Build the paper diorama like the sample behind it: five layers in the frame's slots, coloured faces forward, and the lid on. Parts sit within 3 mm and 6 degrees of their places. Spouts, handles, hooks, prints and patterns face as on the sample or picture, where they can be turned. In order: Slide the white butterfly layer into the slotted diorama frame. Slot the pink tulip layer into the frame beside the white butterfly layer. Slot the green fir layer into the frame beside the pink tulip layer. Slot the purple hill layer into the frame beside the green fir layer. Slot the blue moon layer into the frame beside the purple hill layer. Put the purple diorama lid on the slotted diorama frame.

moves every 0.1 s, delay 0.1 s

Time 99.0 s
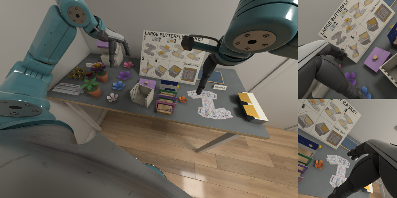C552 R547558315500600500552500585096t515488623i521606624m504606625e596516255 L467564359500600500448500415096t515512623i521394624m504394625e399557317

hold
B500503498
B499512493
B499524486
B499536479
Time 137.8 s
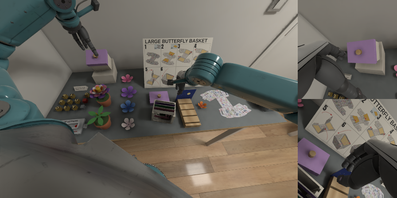C552 R537591334501600500510499600020t515529624i521564625m505564625e592542261 L432557367514599506571494430096t515512623i521394624m504394625e387536309

R535504521500490500500
R522509513500494500500
R509513505
R501510501
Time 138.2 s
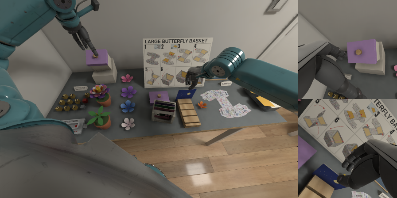C552 R553593343500600500494500600020t515529624i521564625m505565625e596543258 L432557367514599506571494430096t515512623i521394624m504394625e387536309

hold
hold
R500500500
hold
R500503500500499500500t500505500i500495500m500496500
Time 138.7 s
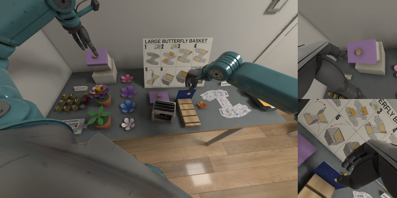C552 R554596344500600500494500600020t515529624i521564625m505565625e596545258 L432557367514599506571494430096t515512623i521394624m504394625e387536309

R500508500
R501512500i500495500m500496500
R501513500t500504500i500495500m500496500
R500510500t500504500i500495500m500496500
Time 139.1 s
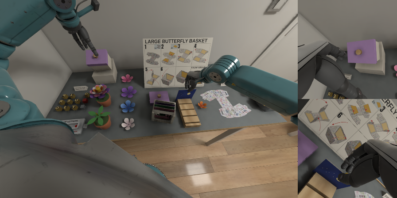C552 R554599344500600500493500600011t515533624i521559625m505560625e596546258 L432557367514599506571494430096t515512623i521394624m504394625e387536309

Rt500504500i500494500m500496500
R500501500t500504500i500494500m500496500
Rt500504500m500496500
Rm500496500
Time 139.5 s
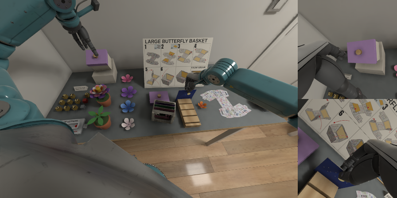C552 R554601344500600500493500600001t515538624i521553626m505555625e596547258 L432557367514599506571494430096t515512623i521394624m504394625e387536309

Rt500501500i500497499
Rt500505499i500494498m499500500
Rt501509497i500492497m500500499
R500496500t501511496i499492497m500499499
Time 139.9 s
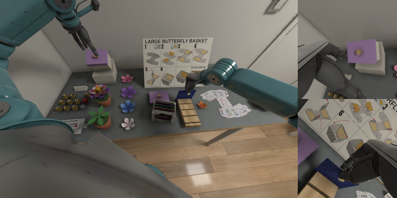C552 R554601344500600500493500600000t515538625i521552626m504553625e596547258 L432557367514599506571494430096t515512623i521394624m504394625e387536309

R500488500t501511496i499491497m500498499
R500477500
R500469500i499490496
R500460500e500483502
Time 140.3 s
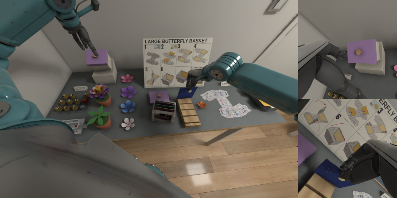C552 R554596344500600500493500600000t515539624i522551626m504553625e596545258 L432557367513599506571494430096t515512623i521394624m504394625e387536309

R500451500
R490456495500502500500
R473472485501506500500
R459488477501509500500
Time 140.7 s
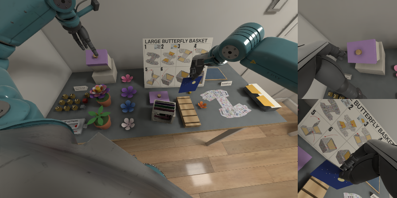C552 R552578343500600500494500600000t515539624i521550626m504553625e596536259 L432557367513599506571494430096t515512623i521394624m504394625e387536309

R454496474502510500500
R453499474502510500500
R453500474502510500500
R460500478501509500500
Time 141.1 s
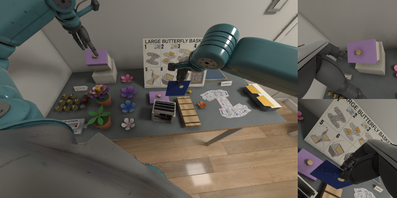C552 R531575331500600504510496599000t515539624i521550626m504553625e591532262 L432557367513599506571494430096t515512623i521394624m504394625e387536309

R471500484501507500500
R483500490
R493500496500501500500
hold
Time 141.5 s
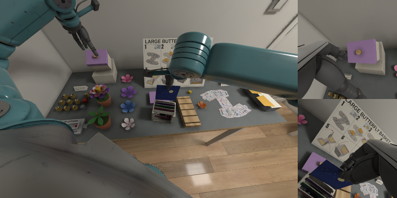C552 R521574326501600505518495598000t515539624i521550626m504553625e583530267 L432557367513599506571494430096t515512623i521394624m504394625e387536309

Ri499492497m500497498
hold
hold
R501500500500502500500
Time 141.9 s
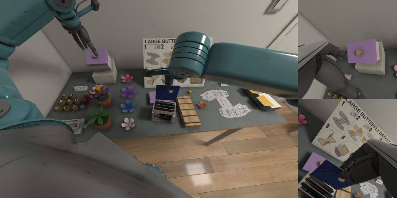C552 R520574326501600505518495598000t515539624i521551626m504553625e582530267 L432557367514599506571494430096t515512623i521394624m504394625e387536309

R501500500500505500500
R500500501501507499500
R500500501501507499500
R501500501501507499500
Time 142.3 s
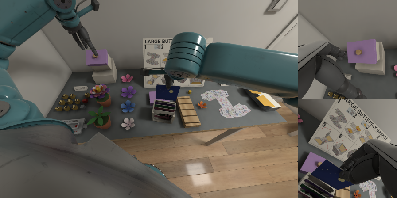C552 R521574326502600506525494597000t515539624i521551626m504553624e581530268 L432557367513599506571494430096t515512623i521394624m504394625e387536309

R501501501500506499500
R501504500
R500508500
R500511500
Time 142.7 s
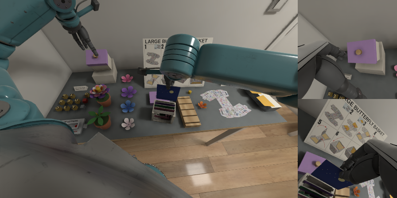C552 R521576326503600505532494595000t515539624i521551626m504553624e578530268 L432557367514599506571494430096t515512623i521394624m504394625e387536309

R500512500
R500510500
R500508500
R500507500
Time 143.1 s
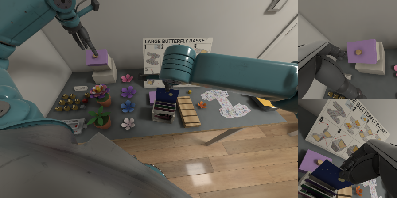C552 R521580326503600505532494595000t515539624i521551626m504553624e578532269 L432557367514599506571494430096t515512623i521394624m504394625e387536309

R500507500
R500505500
hold
hold
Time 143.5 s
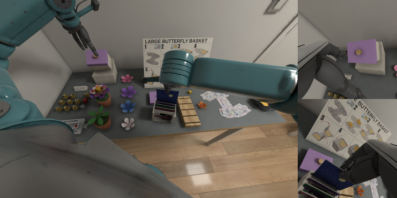C552 R521582326504600506532494595000t515539624i521551626m504553624e579533269 L432557367514599506571494430096t515512623i521394624m504394625e387536309

hold
R501497500
R500493500
R500491500
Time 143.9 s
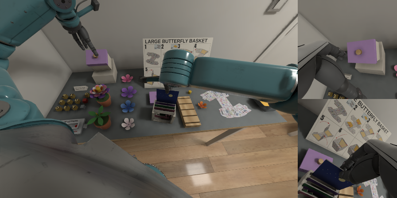C552 R521582326503600505532494595000t515539624i521551626m504553624e579533269 L432557367514599506571494430096t515512623i521394624m504394625e387536309

R500490500
hold
Rt503511497
hold
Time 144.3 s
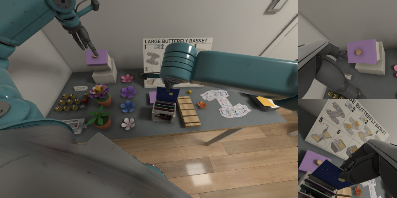C552 R521579326503600505532494595000t515539624i521551626m504553624e579531269 L432557367514599506571494430096t515512623i521394624m504394625e387536309

hold
R500499500501499502500
R501500501501498504500
R501502500
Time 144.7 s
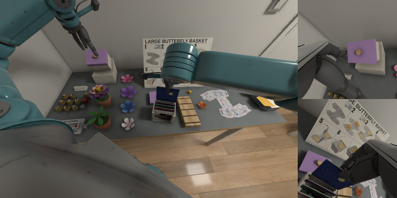C552 R521578326502600506531493595000t516539625i521551626m504553624e579531268 L432557367514599506571494430096t515512623i521394624m504394625e387536309

R500505500500499502500e503508499
R499505500
R500505500
R500506500
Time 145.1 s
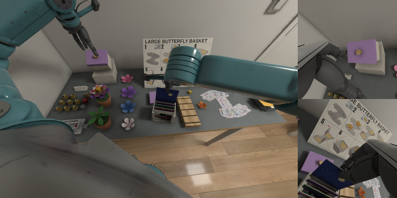C552 R521580326499600506530494595000t516539625i521551626m504553624e581534268 L432557367514599506571494430096t515512623i521394624m504394625e387536309

R500507500
hold
hold
hold
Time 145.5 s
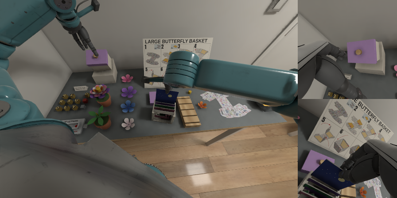C552 R521582326499600506530494595000t516539625i521551626m504553624e581535268 L432557367513599506571494430096t515512623i521394624m504394625e387536309

R500507500
R500515500
R500524500
R500529500
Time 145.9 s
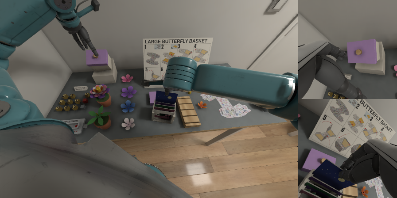C552 R521587326499600506530494595000t516539625i521551626m504553624e581537268 L432557367514599506571494430096t515512623i521394624m504394625e387536309

R500531500
R500527500
R500520500
R500512500
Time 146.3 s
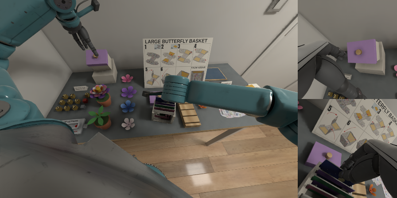C552 R521598326499600506530494595000t516539625i521551626m504553624e580543268 L432557367514599506571494430096t515512623i521394624m504394625e387536309

R500506500
hold
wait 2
R500500501t501505498i499496498m500498499
Rt500499500i500499500m500499500
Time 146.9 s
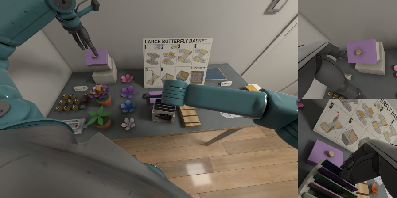C552 R521601326499600506530494595000t516539625i521551626m504553624e580545268 L432557367514599506571494430096t515512623i521394624m504394625e387536309

R501500502i500501500m500501500
R501499503t500499500i500502500m500502500
R501495503t500498500i500503500m500503500
R500490503t500498500i500504500m500504500
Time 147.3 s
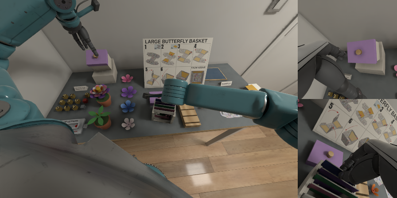C552 R521601327499600506530494595000t515537625i521551626m504554625e580545268 L432557367514599506571494430096t515512623i521394624m504394625e387536309

R500480502t500493499i500511500m500509500
R499476503500499500500t500487499i500515500m500514501
R497488512499495499500t500484499i500518500m500517501
R493507524498489499500t500488500i500513500e490508504
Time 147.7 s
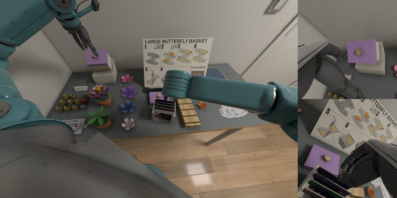C552 R521595328499600506530494595013t515532625i521559626m504561624e580541268 L432557367514599506571494430096t515512623i521394624m504394625e387536309

R490521533497485499500t500494500e485524504
R489528535497484499500e480526505
R490530532498485499500
R492529527498487500500
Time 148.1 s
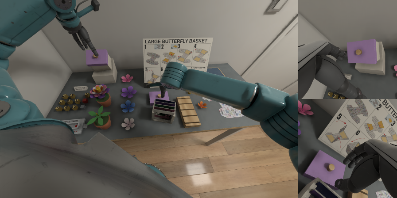C552 R518600340500600502511498599042t515518624i521575626m504576625e574547270 L432557367513599506571494430096t515512623i521394624m504394625e387536309

R495525516499492500500
R498520506e492516499
R499511501e498513498
hold
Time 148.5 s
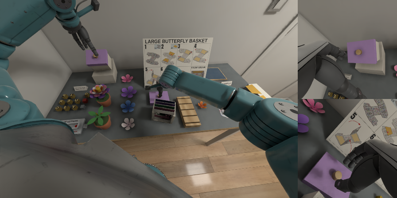C552 R515610348500600500498500600042t515518624i521575626m504576625e567553271 L432557367513599506571494430096t515512623i521394624m504394625e387536309

hold
hold
R501507500t500505500i500494500m501495500
R501513500
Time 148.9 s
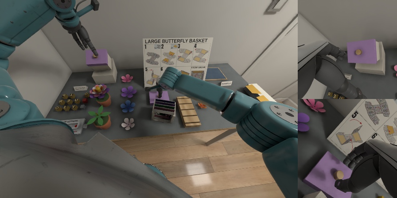C552 R515611347500600500498500600042t515518624i521575626m504576625e567554271 L432557367514599506571494430096t515512623i521394624m504394625e387536309

R501516500t500505500i500494500m500495500
R500513500t500504500i500494500m500495500
R499508500t500504500i500494500m500495500
R500503500i500494500m500495500
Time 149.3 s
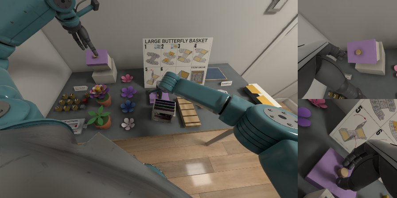C552 R516616347500600500498500600031t515523624i521569626m504570625e566557270 L432557367514599506571494430096t515512623i521394624m504394625e387536309

Rt500504500i500494500m500495500
Rt500504500i500493500m500495500
Rt500504500i500493499m500494500
Rt500504500i500492499m500494500
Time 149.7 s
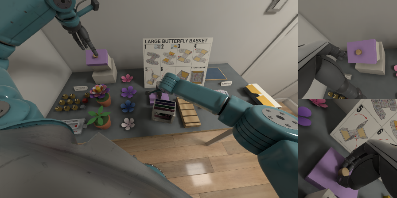C552 R516617348500600500498500600019t515528624i521561626m504563626e566557270 L432557367514599506571494430096t515512623i521394624m504394625e387536309

Rt500499500i500497499m500494500
Rt500503499i499496499m500499499
Rt501510497i499493497m500498498
R500500500t501517496i499490497m500497498
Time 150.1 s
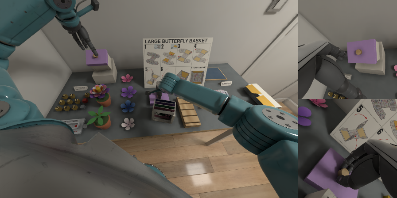C552 R516617348500600500498500600016t515527625i521558626m504558626e566557270 L432557367514599506571494430096t515512623i521394624m504394625e387536309

R500495500t501518495i499489496m500496498
R500487500i499489496m500495498
R500475500t502516495i499488495
R500465500
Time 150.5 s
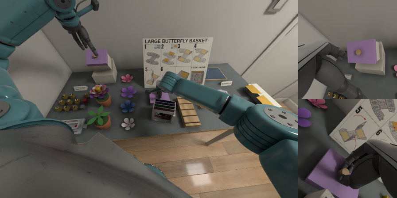C552 R516616347500600500498500600014t515530624i521558626m504559625e567556270 L432557367513599506571494430096t515512623i521394624m504394625e387536309

R500457501
R500454499
R502458490500503500500
R505466480500507500500
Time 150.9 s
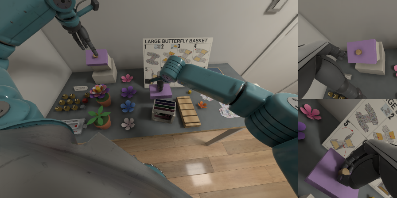C552 R516598347500600500498500600013t515530624i521558626m504559625e569547272 L432557367514599506571494430096t515512623i521394624m504394625e387536309

R508477468500510500500
R510485459499512500500e523495492
R511490456499513500500
R510494461499512500500
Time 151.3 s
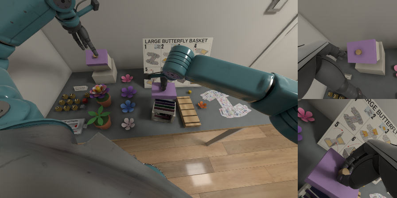C552 R518588337500600501509499600013t515530624i521558626m504559625e577541269 L432557367514599506571494430096t515512623i521394624m504394625e387536309

R506503476500508500500
R503511490
R500510497
R500504500499500500500
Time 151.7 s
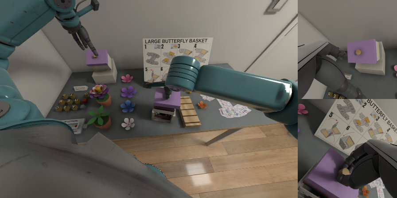C552 R521587324500600501523499597013t515530624i521558626m504559625e582542267 L432557367514599506571494430096t515512623i521394624m504394625e387536309

hold
hold
hold
R497500497498500498500
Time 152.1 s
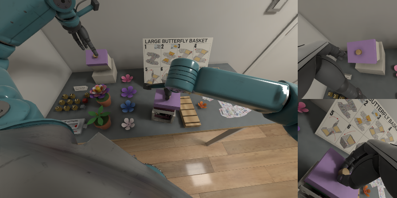C552 R521588324500600500523500597013t515530624i521558626m504559625e582542267 L432557367514599506571494430096t515512623i521394624m504394625e387536309

R494499495496501497500
R491500493495501496500
R490502493495502495500
R493508495
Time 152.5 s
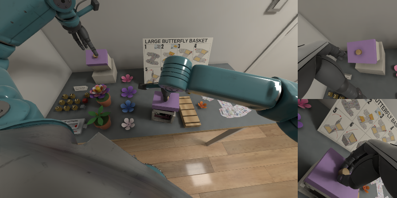C552 R519589321504600494524505597013t515530624i521558626m504559625e579541269 L432557367513599506571494430096t515512623i521394624m504394625e387536309

R497512498
R500514500
R500512500
R500507499
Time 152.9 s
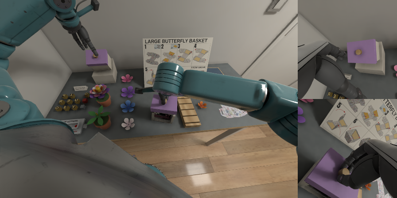C552 R517594320506600493526506596013t515530624i521558626m504559625e575542270 L432557367513599506571494430096t515512623i521394624m504394625e387536309

R501503498
R502501497
R503501497
R502502497501500501500
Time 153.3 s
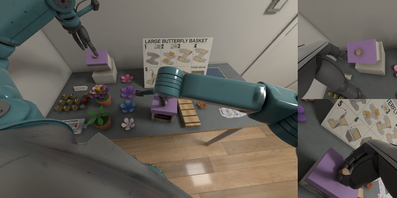C552 R518595319506600493526505597013t515530624i521558626m504559625e576543270 L432557367514599506571494430096t515512623i521394624m504394625e387536309

R501503497502500502500
R502504498504500502500
R501504498505500503500
R501504499504500503500
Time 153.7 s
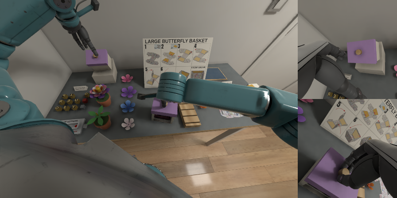C552 R519596319504600497525502597013t515530624i521558626m504559625e579544269 L432557367514599506571494430096t515512623i521394624m504394625e387536309

R500502500502500502500
R500501500
hold
R500501500
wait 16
Rt501512497i500492498m501496499
R500500500t500504499i500497499m500499499
Rt500499500i500501500m500501500
R500499500t500499500
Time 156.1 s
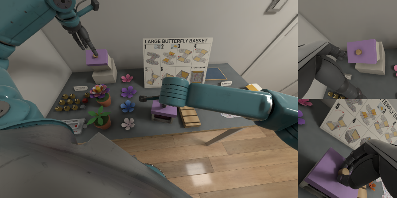C552 R519597319501600500525499597014t515530624i521558626m504559626e580546268 L432557367514599506571494430096t515512623i521394624m504394625e387536309

R500496500t500498500i500502500m500502500
R500492500t500498500i500502500m500503500
R500485500t500495500i500507500m500507500
R500477500t500490500i500513500m500512500
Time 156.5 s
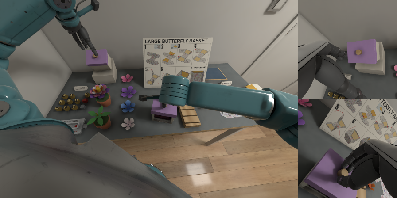C552 R518595319501600500525500597019t515527624i521560626m504562625e580545268 L432557367513599506571494430096t515512623i521394624m504394625e387536309

R499468498t500487500i500516500m500515500e501486500
R499462496t501492500e501484500
R498461494t501497500
R498464493500500500500
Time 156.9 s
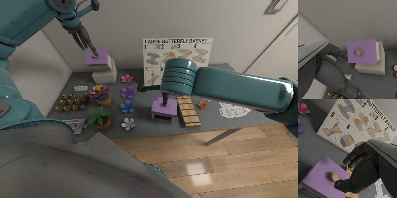C552 R518583318501600500525499597046t515515624i521576626m504577625e581539268 L432557367514599506571494430096t515512623i521394624m504394625e387536309

R498472494
R499482495e500485499
R499491498e500489499
hold
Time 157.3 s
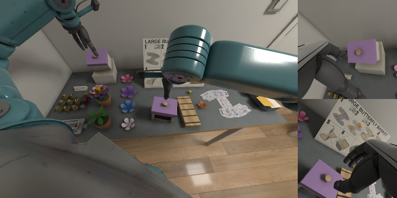C552 R518570315501600501525499597048t515515624i521578626m504578625e580531268 L432557367513599506571494430096t515512623i521394624m504394625e387536309

R500500500
hold
hold
hold
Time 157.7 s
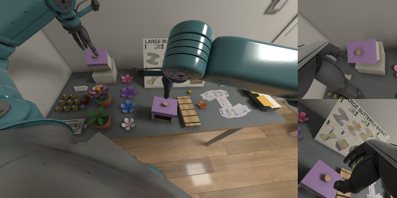C552 R517570315501600500525499597048t515515624i521578626m504578625e580530268 L432557367514599506571494430096t515512623i521394624m504394625e387536309

hold
hold
hold
hold
